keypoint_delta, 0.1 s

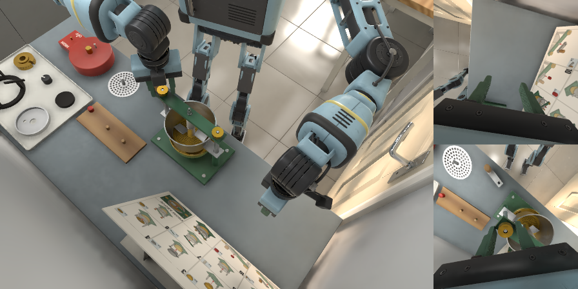R -123 664 473, 1 100 0, 98 -1 18, 40. L 162 731 196, 0 100 0, -65 0 -76, 60. Base. Camera 884, 3 90 43, 100 -3 0

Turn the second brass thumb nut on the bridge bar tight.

R501500501504500481492500515
